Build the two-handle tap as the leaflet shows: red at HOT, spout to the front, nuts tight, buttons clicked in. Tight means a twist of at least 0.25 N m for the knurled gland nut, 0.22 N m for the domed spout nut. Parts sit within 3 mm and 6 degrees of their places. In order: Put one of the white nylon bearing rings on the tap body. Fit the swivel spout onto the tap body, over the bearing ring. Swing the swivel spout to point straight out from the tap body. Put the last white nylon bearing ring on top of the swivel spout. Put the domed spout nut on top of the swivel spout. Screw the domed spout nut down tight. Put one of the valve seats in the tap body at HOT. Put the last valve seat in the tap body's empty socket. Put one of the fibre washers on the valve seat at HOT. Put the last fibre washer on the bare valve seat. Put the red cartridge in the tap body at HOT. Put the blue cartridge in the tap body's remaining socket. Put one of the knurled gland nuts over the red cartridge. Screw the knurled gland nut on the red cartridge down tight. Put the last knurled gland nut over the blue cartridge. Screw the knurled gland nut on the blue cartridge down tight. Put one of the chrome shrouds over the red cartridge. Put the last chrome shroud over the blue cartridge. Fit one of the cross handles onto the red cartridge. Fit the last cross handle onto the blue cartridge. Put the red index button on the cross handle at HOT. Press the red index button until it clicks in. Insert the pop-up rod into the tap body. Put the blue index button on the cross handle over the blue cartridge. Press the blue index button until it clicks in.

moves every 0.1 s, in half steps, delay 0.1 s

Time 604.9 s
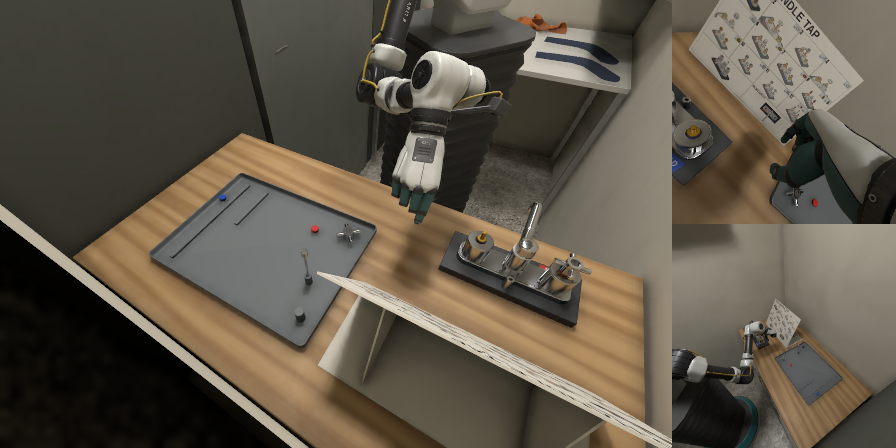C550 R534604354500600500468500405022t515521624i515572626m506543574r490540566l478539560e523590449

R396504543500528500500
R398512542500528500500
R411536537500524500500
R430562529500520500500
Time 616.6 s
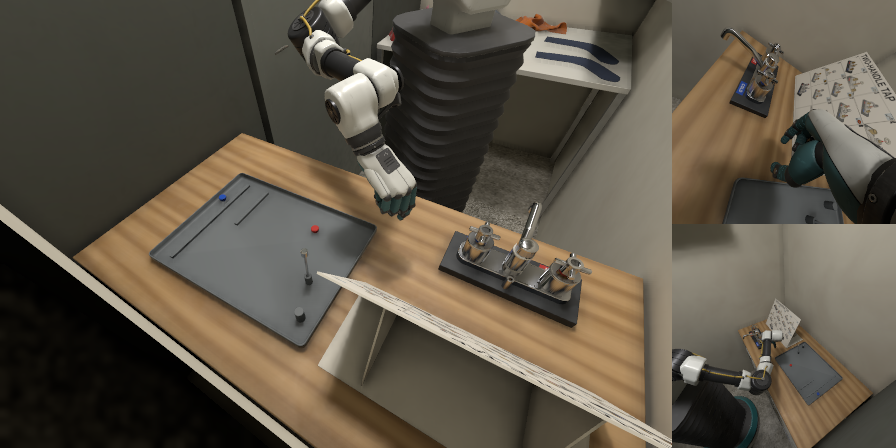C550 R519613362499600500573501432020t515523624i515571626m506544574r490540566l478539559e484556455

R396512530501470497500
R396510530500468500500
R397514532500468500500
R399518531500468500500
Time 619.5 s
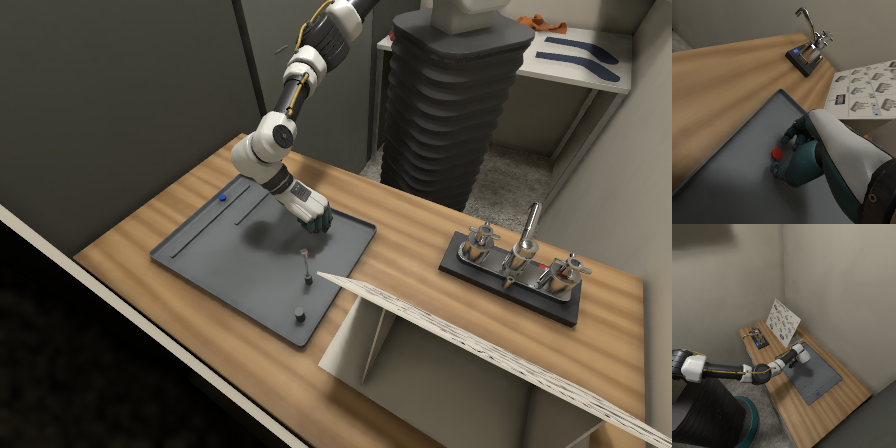C550 R483639372500600500593500464020t515523624i515571626m506544574r490540566l478539559e494564445

hold
R501494504500500500500
hold
hold
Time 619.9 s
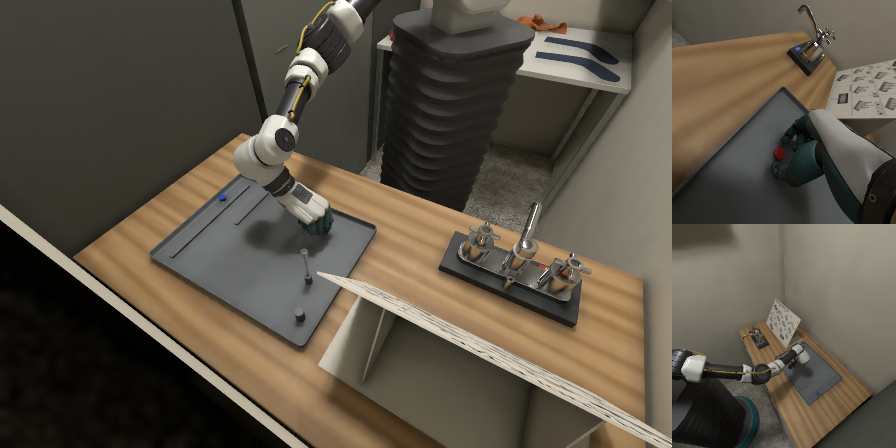C550 R483639372500600500593500464020t515523624i515571626m506544574r490540566l478539559e494564445

hold
Rt501504500i500493499
hold
Rt500504500i500494500
Rt500504500i500496500
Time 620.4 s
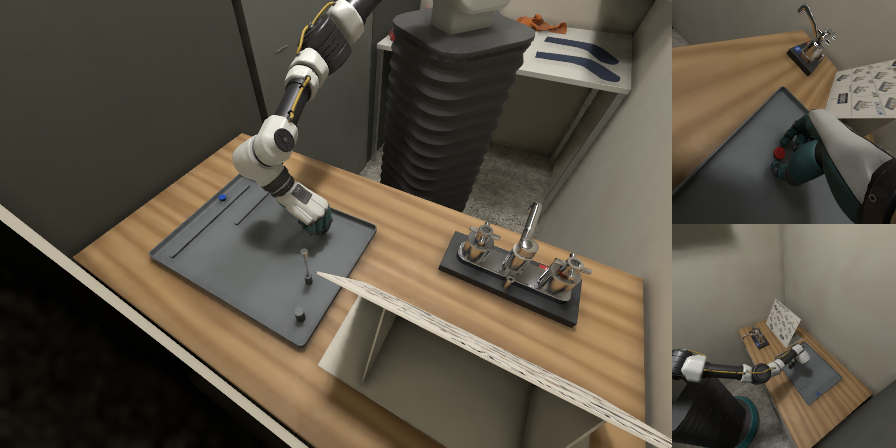C550 R483639372500600500593500464014t515526624i515566625m506544574r490540566l478539559e494564445

Ri500496500
Rt500504500i500495500
Rt500504500i500496500
Rt500501500i500499500
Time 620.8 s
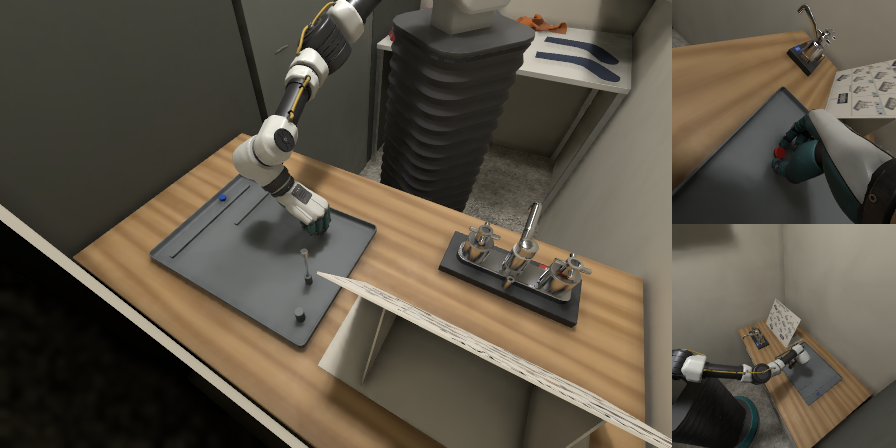C550 R483639372500600500593500464009t515529624i515562625m506544574r490540566l478539559e494564445

Rt500504499i501495498m500500499
Rt501509498i502491497m500500497r500500497l501500498
Rt501511497i502489497
Rm500500497r500500497l501501497
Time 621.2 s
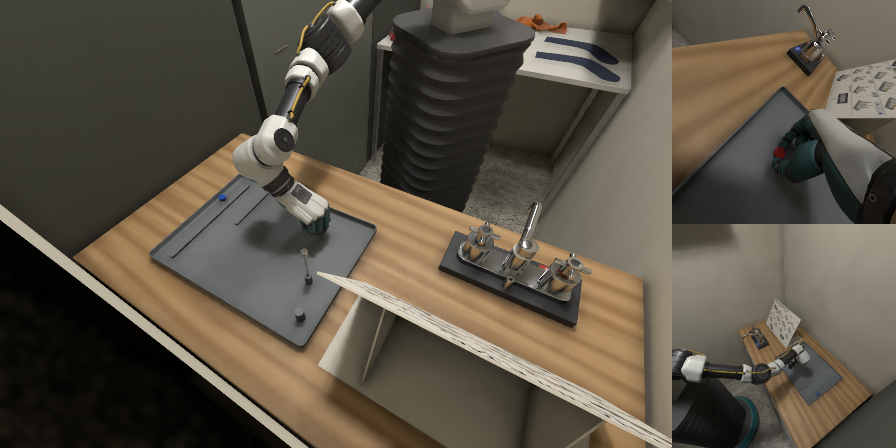C550 R483639372499600500593500464008t515530624i516561625m506544573r490540565l479539559e494564445

Rt501512497i501489497m500500497r500500497
Rm500500497l500500498
R503484503m500500497r500500497l500500498
R503464503
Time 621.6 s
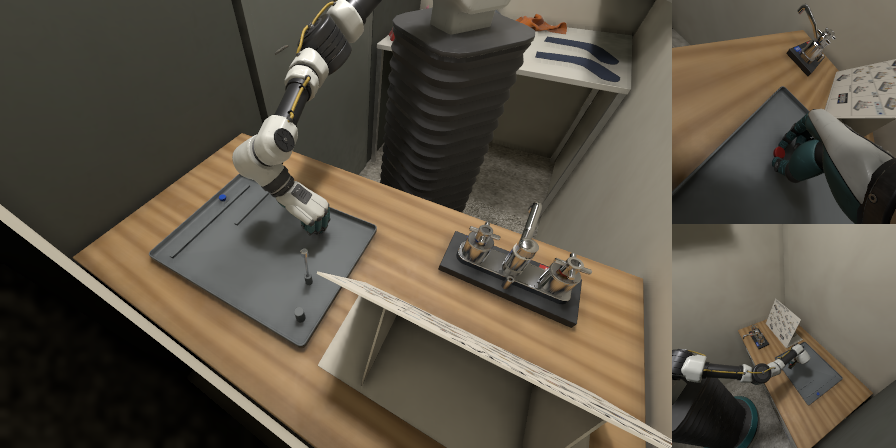C550 R483639372500600500593500464007t515531624i515561626m506544569r490540561l479540555e494564445

R503442503m500500497r500501497l500501498
R503426503
R511416500500502500500m500500497r500501498l500501498
R522410497500504500500
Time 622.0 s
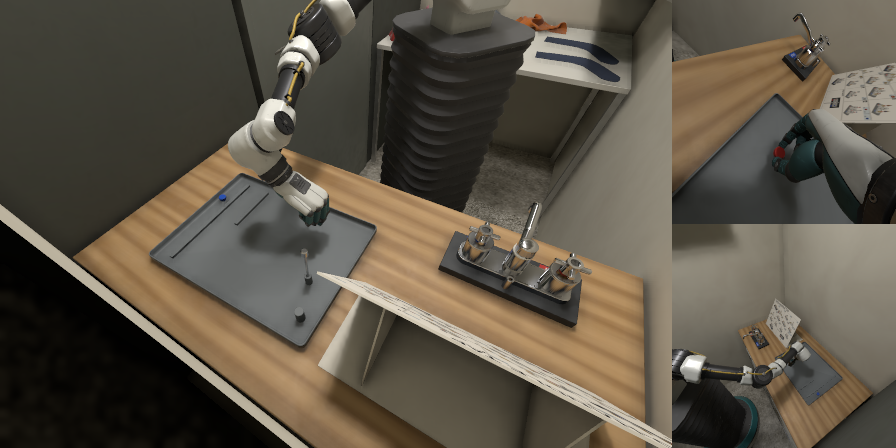C550 R483630372499600500593501464007t515531624i515561626m507544566r490541558l478541553e488558449

R541418490500508500500m500500497r500501498l500501498
R563428480500514500500
R587444471499520498500
R601464467499522498500
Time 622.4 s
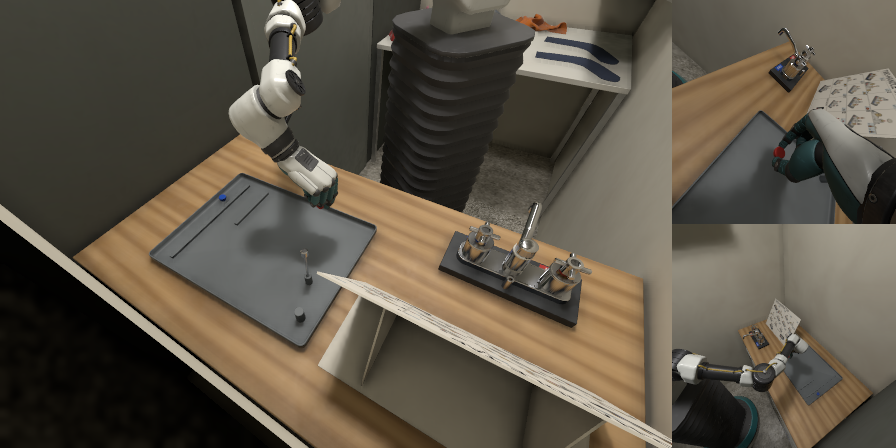C550 R492613369499600500590501457007t515531624i515561626m507544563r490542556l478542551e479542453

R608478464500524500500
R611484461500526500500
R613484458499526498500
R611486459499526498500
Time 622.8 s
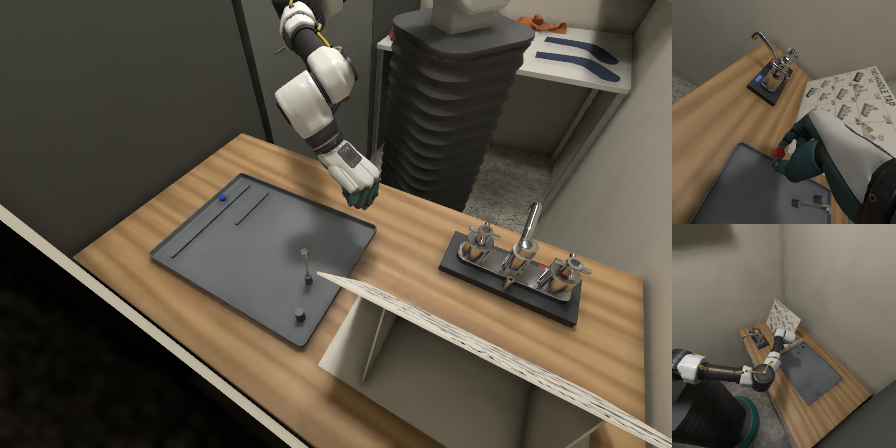C550 R511609362499600500583501445007t515531624i515561626m507544563r490542556l478542551e482550452

R611486461498526501500
R613484460498526501500
R611484459498526501500
R613484458501526502500
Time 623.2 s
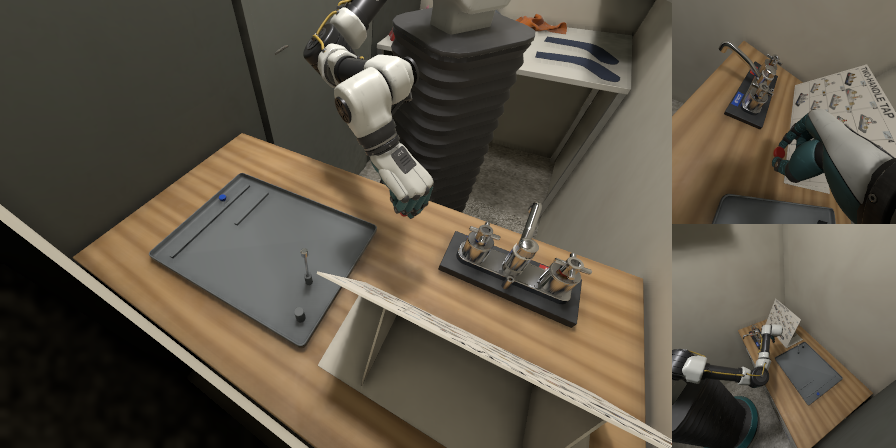C550 R533606354500600500572500431007t515531624i515561626m507544563r490542556l478542551e499572446

R613486460501526502500
R611484461500526500500
R609486462498526501500
R609484462499526503500
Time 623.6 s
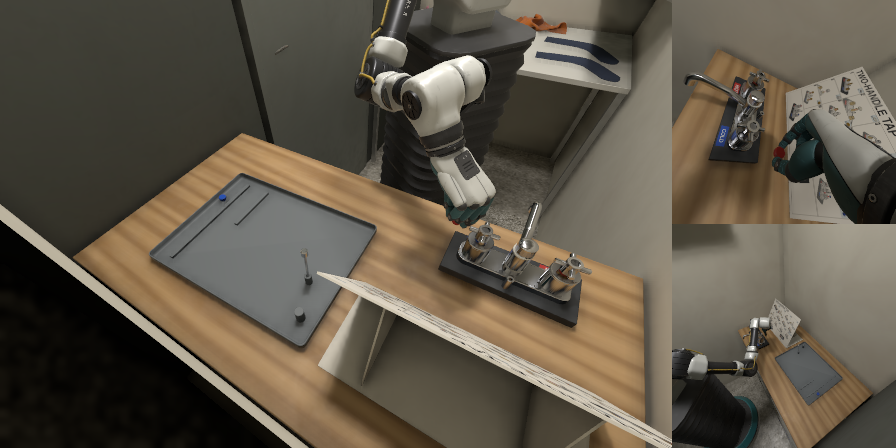C550 R559603344500600501556500417007t515531624i515561626m507544563r490542556l478542551e536585435

R610484464499524503500
R612482463498524501500
R609484462498526501500
R609484462498526501500
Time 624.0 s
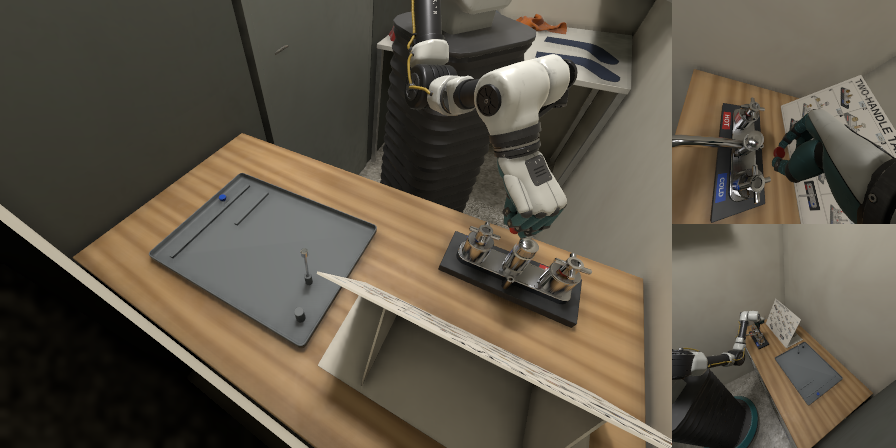C550 R578601337500600501543501410007t515531624i515561626m507544563r490542556l478542551e557583430

R602498464499524503500
R587524471499520503500
R561540481498514501500
R529540492
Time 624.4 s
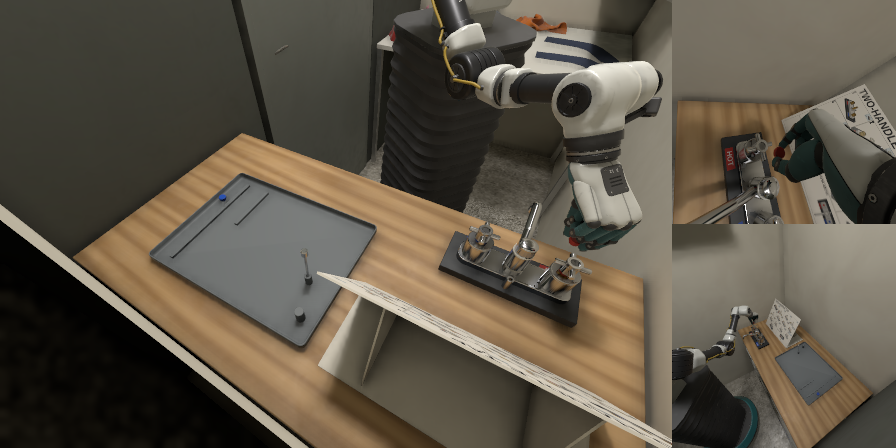C550 R601603329499600501526501404007t515531624i515561626m507544563r490542556l478542551e579574427

R506530498
R499520503
R499510503500502500500
hold
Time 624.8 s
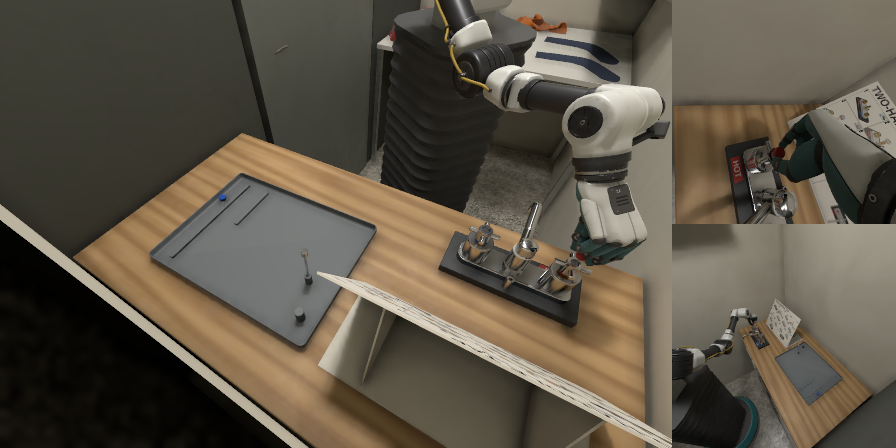C550 R603609328499600500525500403007t515531624i515561626m507544563r490542556l478542551e579574428

R501496504500500500500
hold
hold
hold
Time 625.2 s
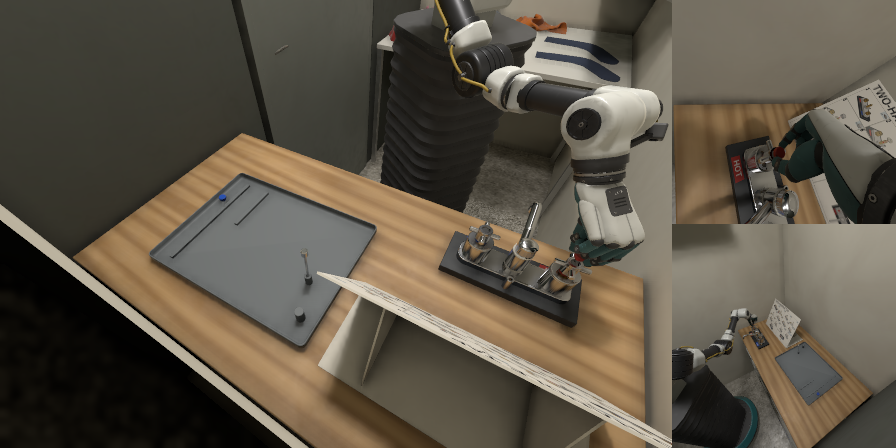C550 R603609328499600501524501403007t515531624i515561626m507544563r490542556l478542551e579574428

hold
hold
hold
R501498502
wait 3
R501498502
R498500501
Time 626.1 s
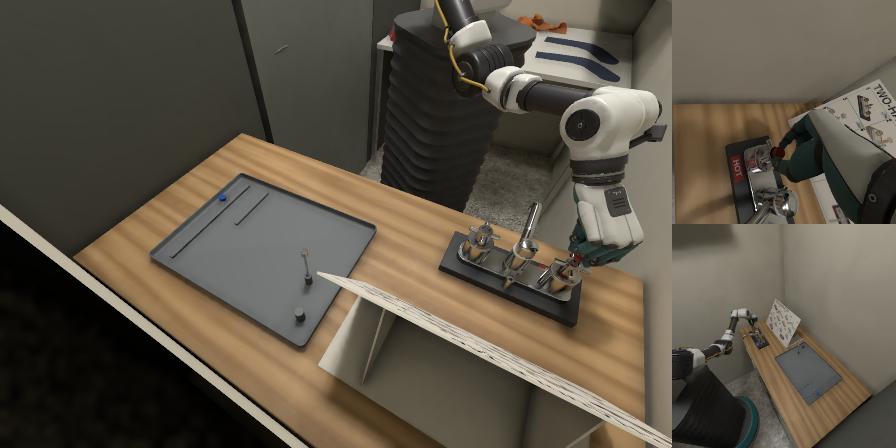C550 R603610328499600501524501403007t515531624i515561626m507544563r490542556l478542551e579574428

R497502499497500499500
R497504499
R501506502
R501506502
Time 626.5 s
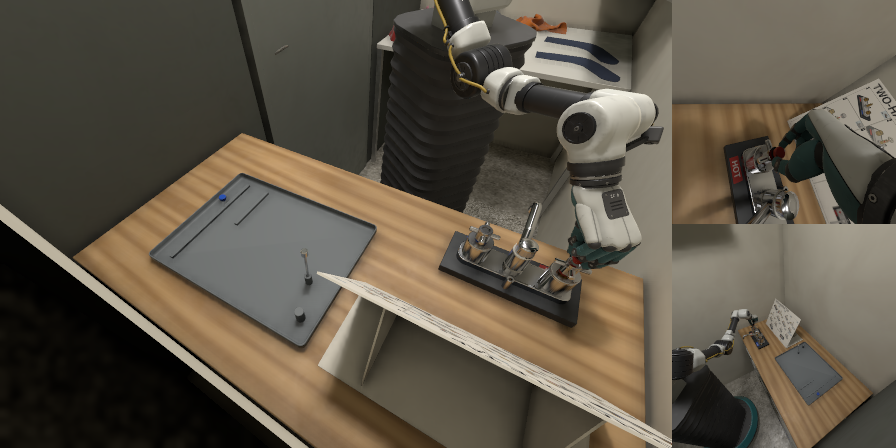C550 R602611327500600499524500403007t515531624i515561626m507544563r490542556l478542551e579575428

R501504504
hold
R501498504
hold
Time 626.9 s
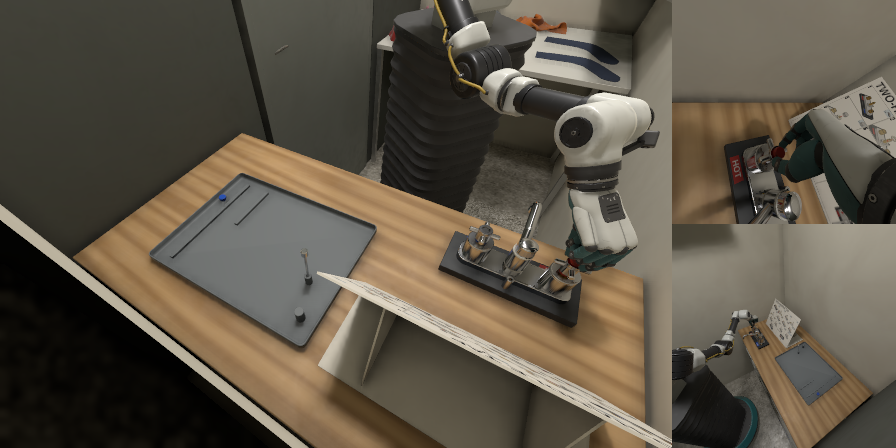C550 R602612327500600500524500403007t515531624i515561626m507544563r490542556l478542551e578575428

hold
hold
Rt500505498i501494498
Rt500499500i500499500
Rt500498500i500502500
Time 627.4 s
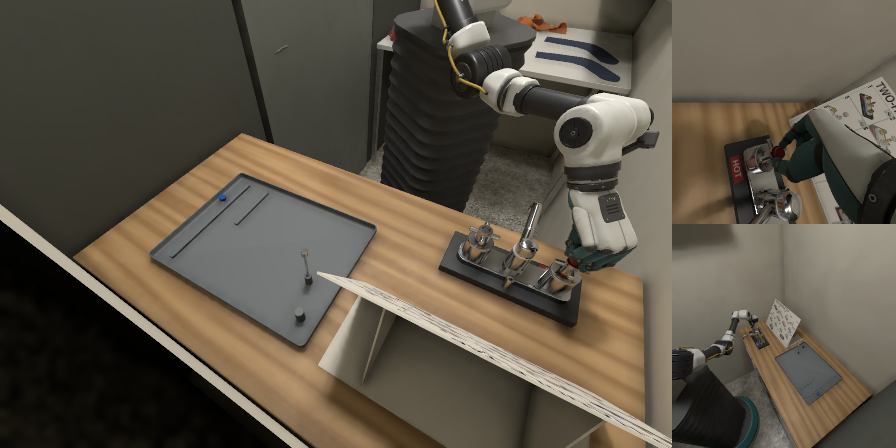C550 R602612327500600500524500403007t515530624i515561626m507544563r490542556l478542551e578575428

Rt500496500i499504500
Ri499504500
R501496502i500504500m500500501r500500501l500500501
Rt500500501m500500504r500500503l500498504
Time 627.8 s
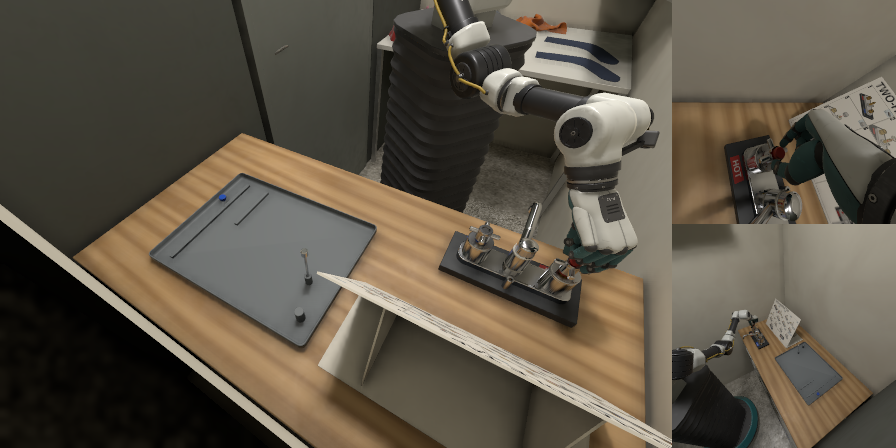C550 R602612327500600500524500403013t515526624i515565626m507544563r490542556l478542551e578575428

Rt500501500m500499504r500499503l500499503
Rm500499507r500498506l500499504
Rm500500505r499500504
R501490504r500499503l501498504
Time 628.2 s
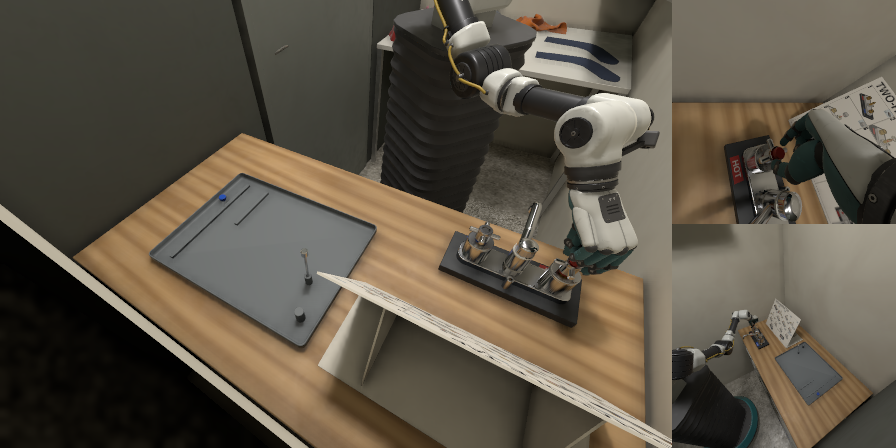C550 R602612327500600500524500403013t515527624i515567626m507543569r490540561l478541555e578575428

R501484504m500500502r500500502
R503478503m500500502r500500502l501499503
R503478501m500500502r500500502
R503482501m499500502r500500502
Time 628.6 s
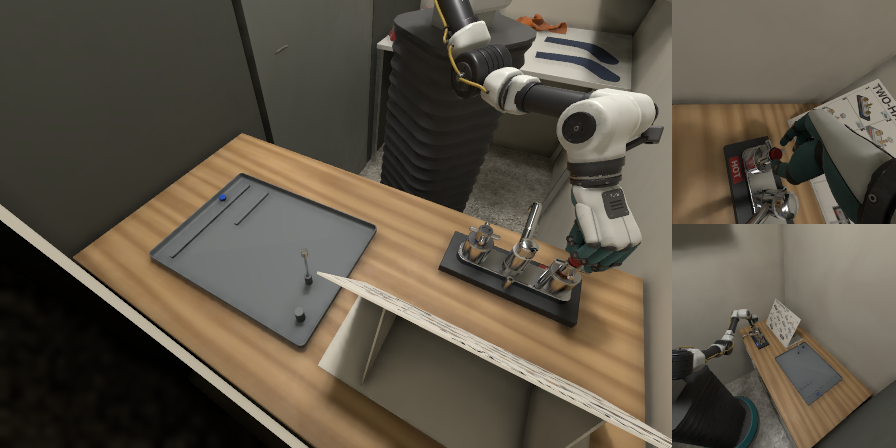C550 R602610327500600499524499403013t515527624i515567626m507543572r490541564l479539559e579574428

Rm499500502
hold
hold
Rt500505500i500494500
hold
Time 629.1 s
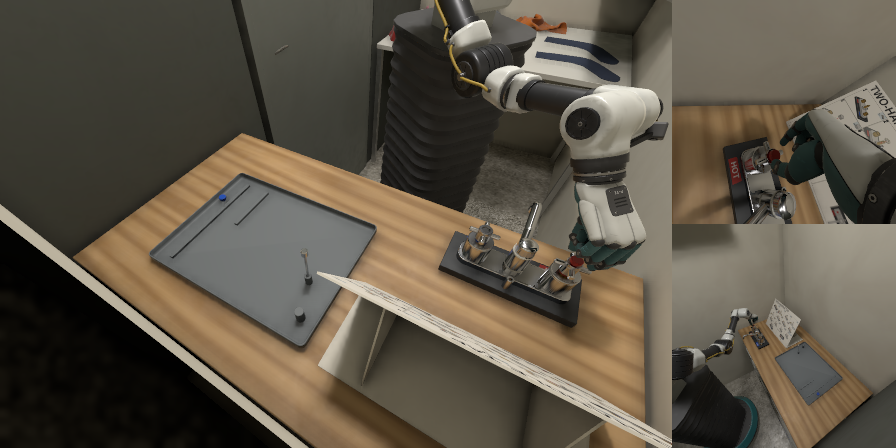C550 R602609327500600500524500403013t515527624i515567626m506543574r490540566l479539559e579574427

Ri500494500
Rt500504500i501493500
Rt500504500i501494500
Rt500504500i501493500
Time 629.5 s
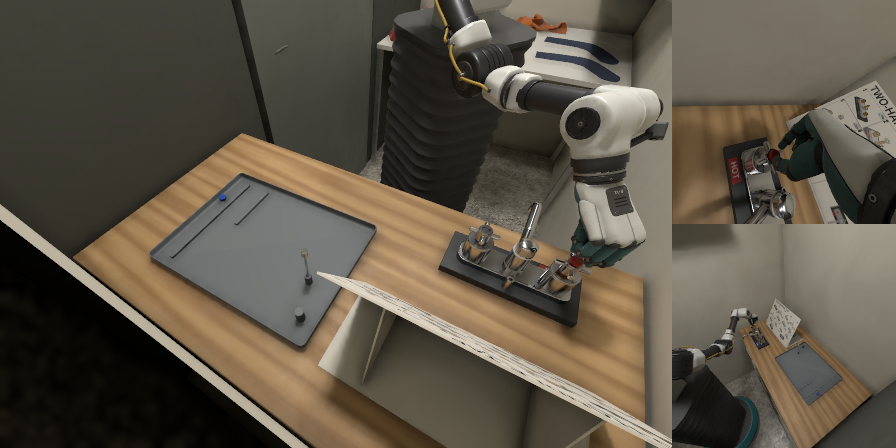C550 R602609327500600500524500403003t515533624i516559626m506543574r490540566l479539559e579574427

Rt500504500i501493499
Rt499504500
Rt499504500i500497499
Rt500505500
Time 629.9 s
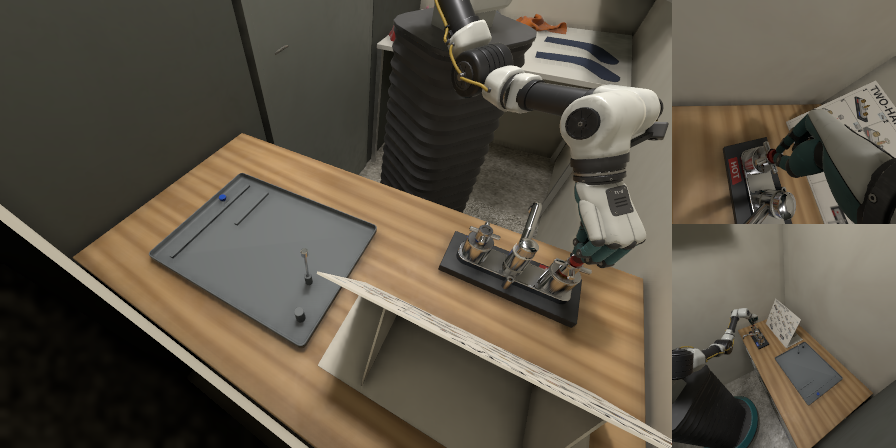C550 R602609327500600500524500403000t515538625i517551625m506543574r490540566l479539559e579574427

Rt500505500
Rt501505499i501495499
Rt501505498i501494498m501500497r500500498l500500498
Rr500500497l500500497
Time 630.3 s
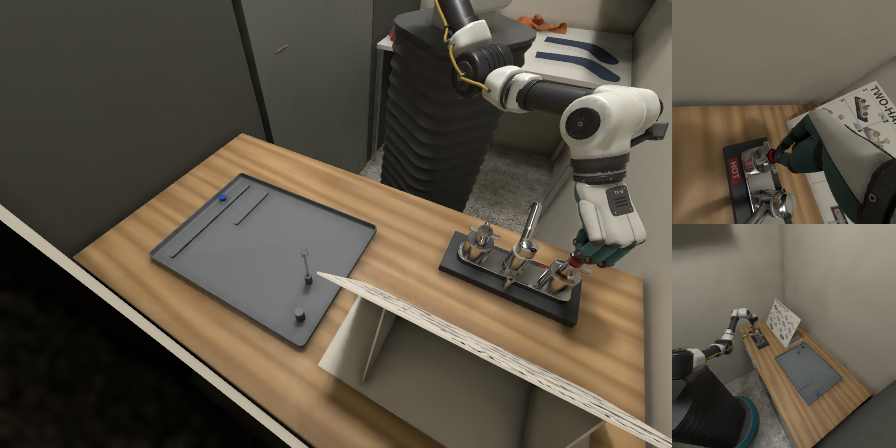C550 R602609327500600500524500403000t515540625i517552626m506543574r490540566l479539559e579574427

R501502504m500500497
R501508504m500500497r500500497l500501498
R501512504r500501498
R501510504l500501499
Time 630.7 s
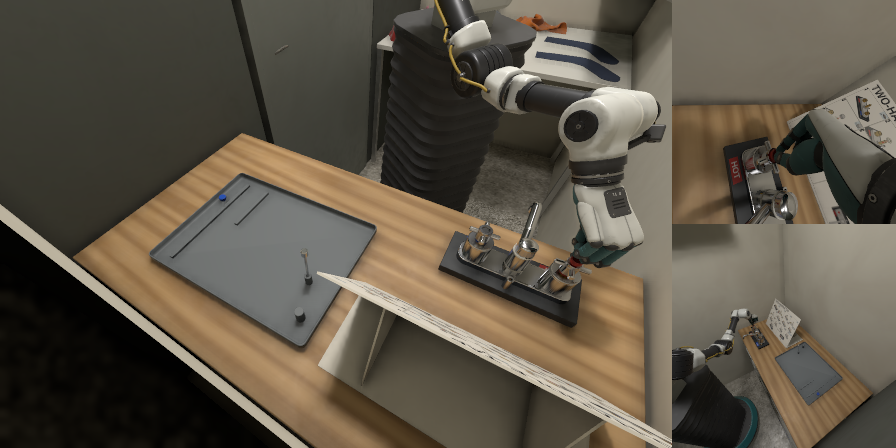C550 R602610327500600499524499403000t515540624i517551625m506543569r490541561l478540556e579574427

R501516504t501508497i502493497m500501499r500501499l500500499
R501522502m500501498r500501498l500500498
R499528503i501492498
R499532504t501510497i501492497m500500497r499501498l501501498
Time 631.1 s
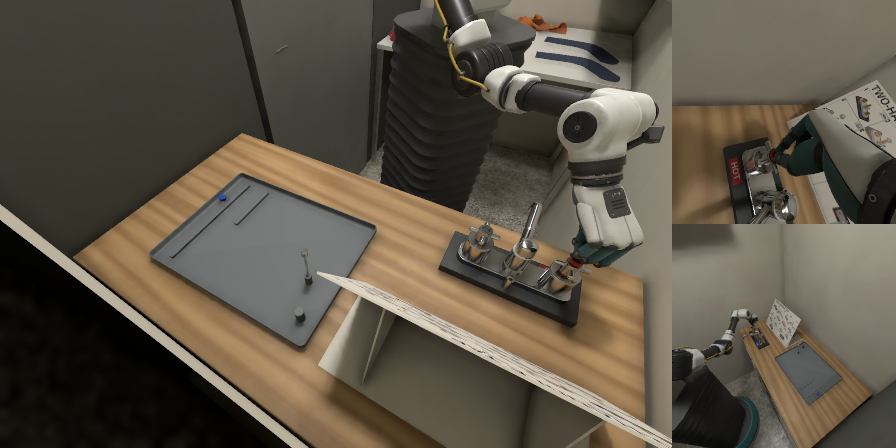C550 R602610327500600499524499403000t515539624i518550625m506544568r490542560l478540554e579574427

R499536503m500500497r499501498l501501498
R499538503i501492497m500500497r500501497
R501540502m500501498l500501498
hold
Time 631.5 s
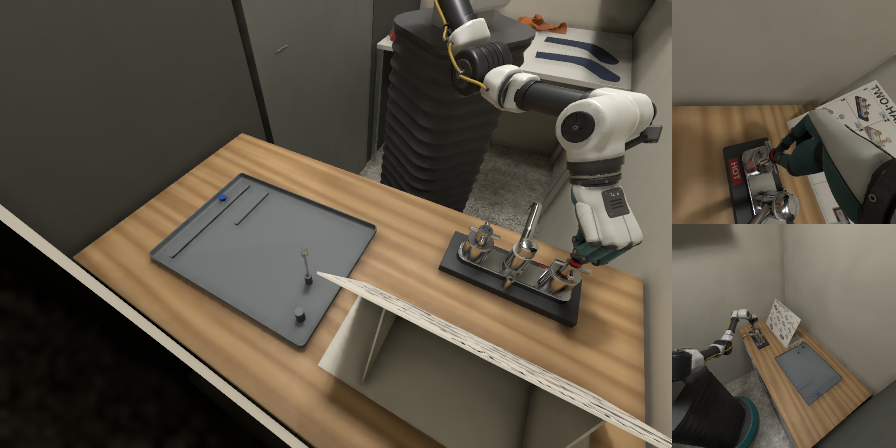C550 R602610327501600498524498403000t515540624i518550625m506544564r490543557l479541552e579574427

hold
R502500499
R501496502t501504499i500498499m500499502r500499502l500499501
R501480502t501494500i499509500m500499506r500496504l500499503
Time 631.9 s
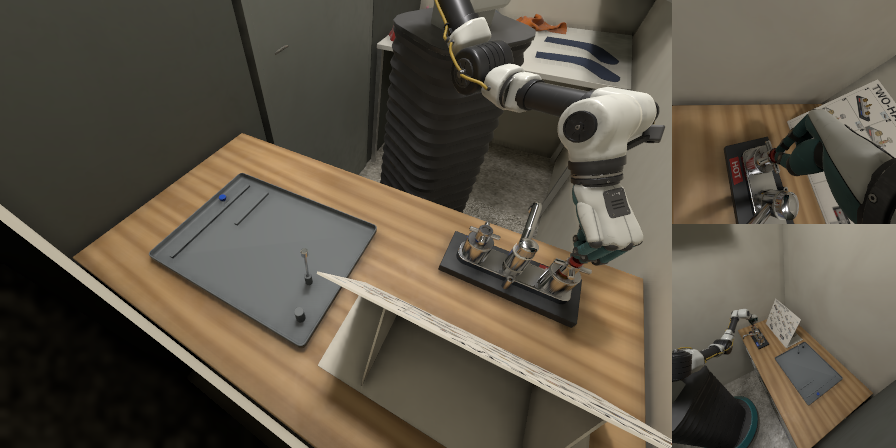C550 R603610327500600500524500403000t515540624i517550625m506545563r490543556l478542551e579573427

R494464508t500487500i498516500m500498508r500498508l501497506
R467454509i498515500m500499508l501498507
R433460513500500500500t500491500r500500505
R405476512i499504500
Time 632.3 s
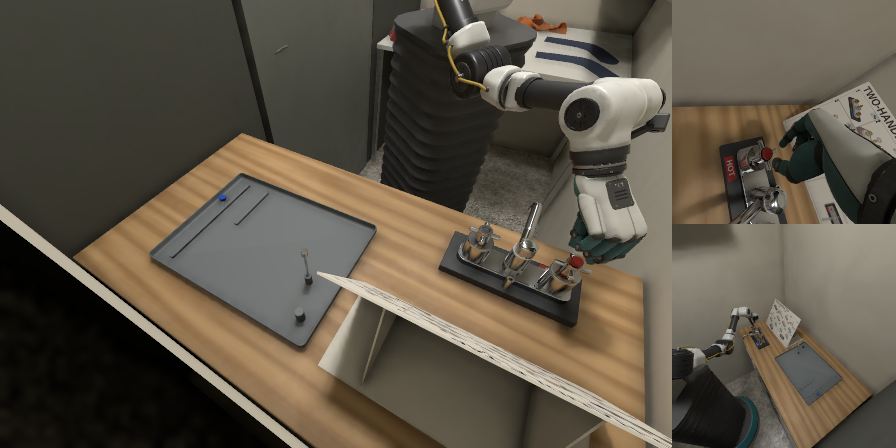C550 R598604327500600499524500403010t515528624i515565625m506543573r490540564l479539558e578574427

R391490511
R387496510
R389498511
R392496512
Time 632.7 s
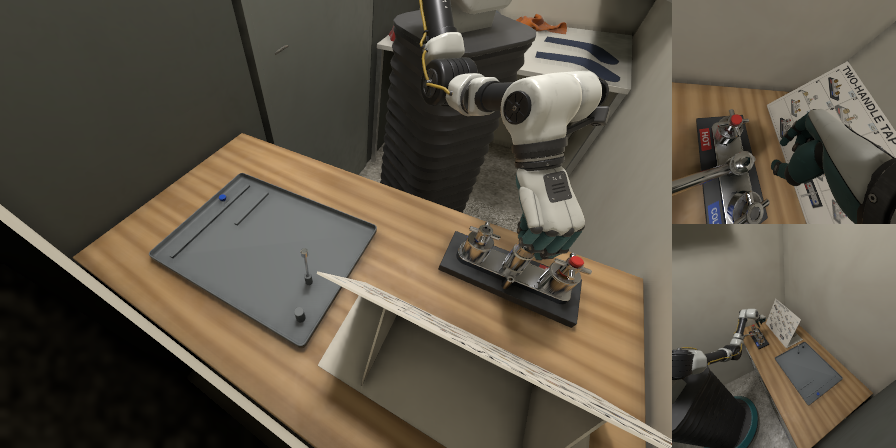C550 R576603329500600500524500403014t515526624i515567625m507543574r490540566l479539559e563579427

R390496513
R390496513
R390496513
R388496512
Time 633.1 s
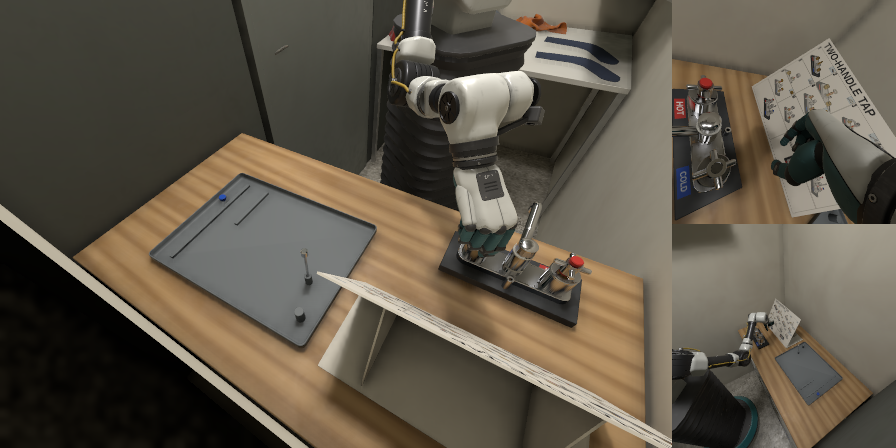C550 R554603331500600500524500403014t515526624i515567625m507543574r490540566l479539559e543581429

R389496511503500501500
R389496511
R390496513
R390496513
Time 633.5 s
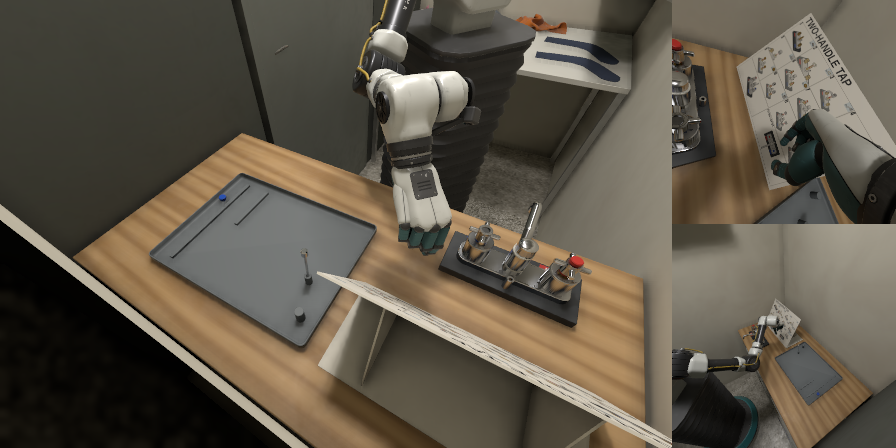C550 R528603333500600501524501403014t515526624i515567625m507543574r490540566l479539559e519576433

R388496514
R389496511
R389496511
R390496513
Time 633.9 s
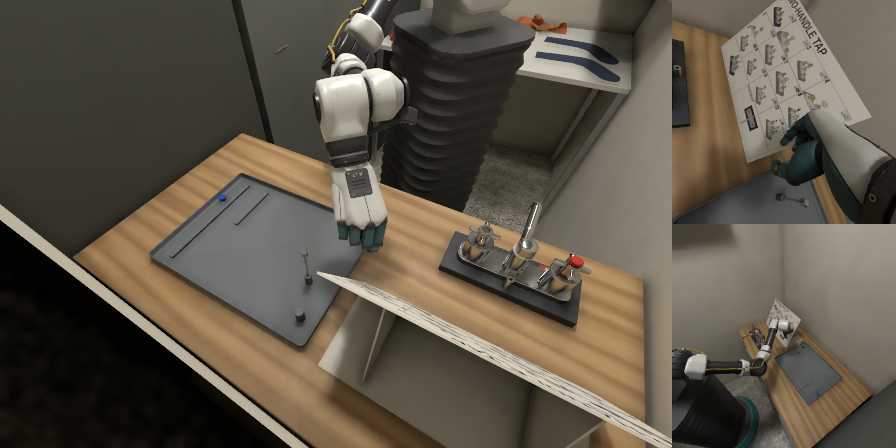C550 R508603335500600501524501403014t515526624i515567625m507543574r490540566l479539559e507570436

R390496513
R396498511500502500500
R408500509
R441510508
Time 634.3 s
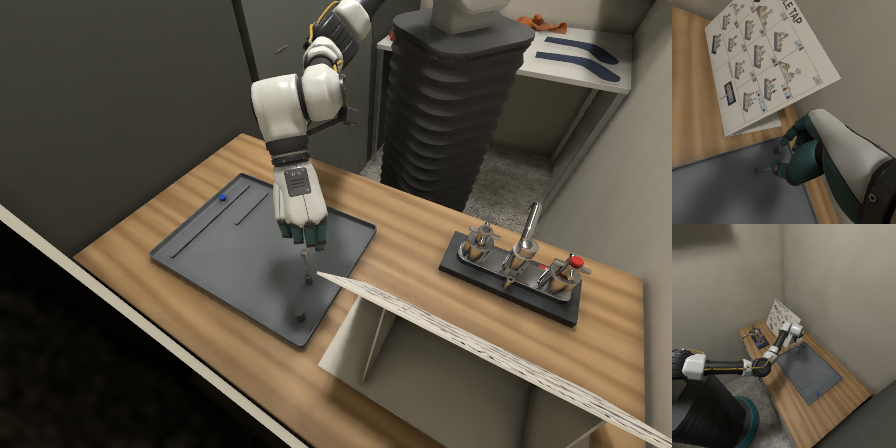C550 R486603337500600501524501403014t515526624i515567625m507543574r490540566l479539559e498561437

R477518506
R498518505
R501510504501500502500
hold
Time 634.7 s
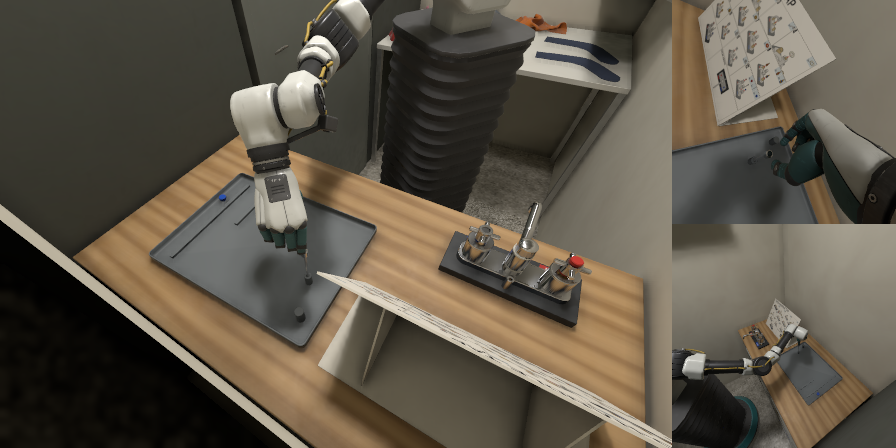C550 R480606337500600501524501403014t515526624i515567625m507543574r490540566l479539559e498559436

R503498503
hold
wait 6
R508512504497500499500
R512526504
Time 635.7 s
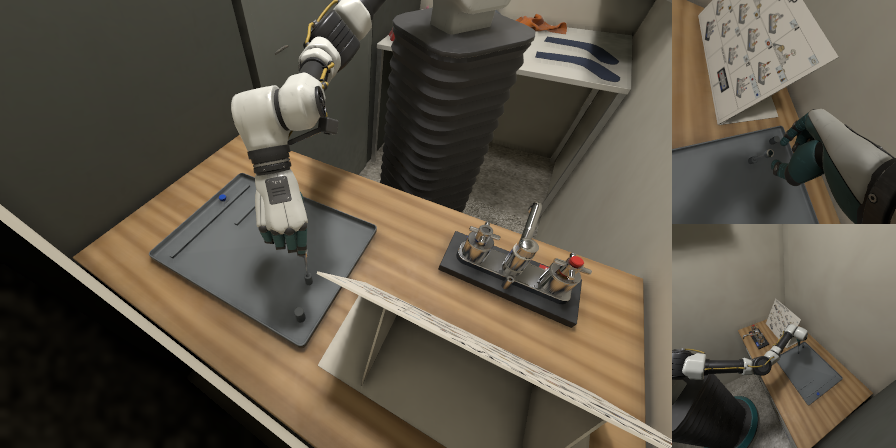C550 R480607337499600502524502403014t515526624i515567625m507543574r490540566l479539559e498560436

R512536504497498499500
R507530502
R503516503498500501500
R503502503
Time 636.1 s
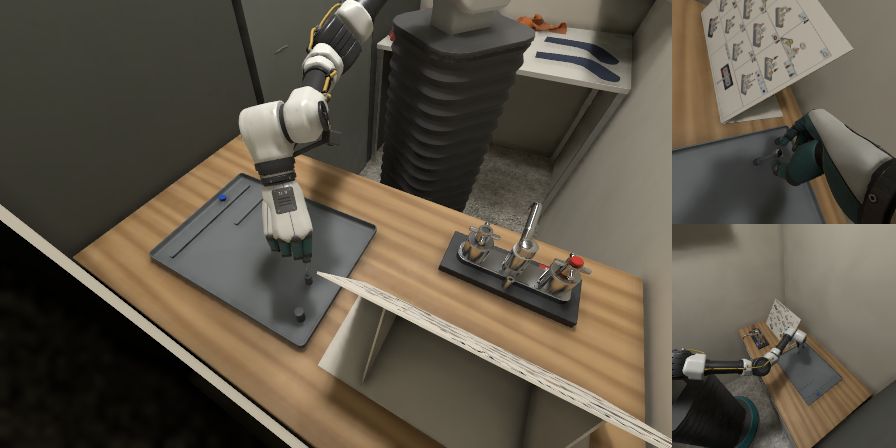C550 R481614337500600500525500403014t515526624i515567625m507543574r490540566l479539559e500562436

R501496504
hold
hold
Rt500504500i500496500
hold
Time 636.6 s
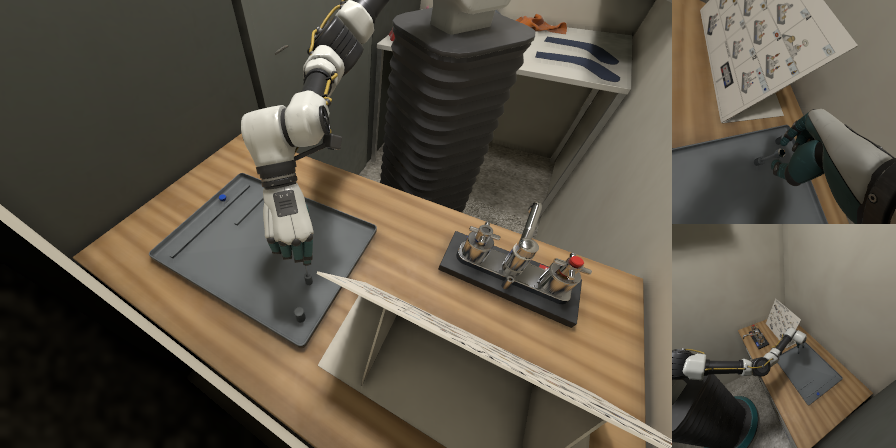C550 R481615337500600500524500403014t515526624i515567625m507543574r490540566l479539559e500563436

Rt500504500i500496500
Rt500504500i501496500
Ri501496500
Rt500503500i501496500
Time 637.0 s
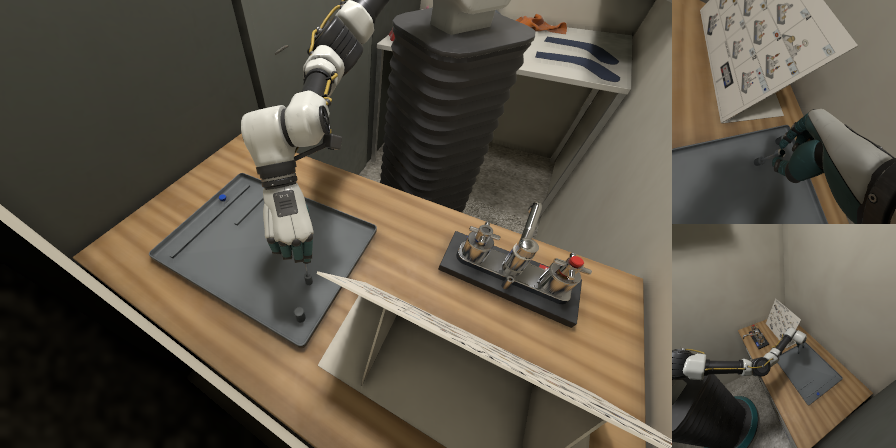C550 R482615337500600500524500403006t515531624i516562625m507543574r490540566l479539559e500563436

Rt500503500i500496500
Rt500504500i500495500
Rt500503499i500497499
Rt500506498i501493497m500500497r500500498l500501498
Rr500500497
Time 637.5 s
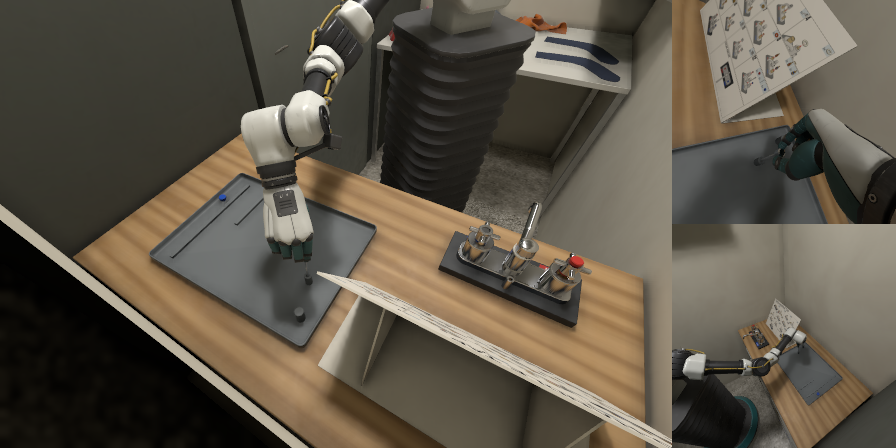C550 R482615337500600500524500403003t515533625i516559626m506543574r490540566l479539559e500563437

Rt500509498i501492498m500500497l501500497
R503486503t501509498m500500497r500500497l501500498
R503468503m500500497r500500497l500500498
R501452504i501491497m500500497l500500498
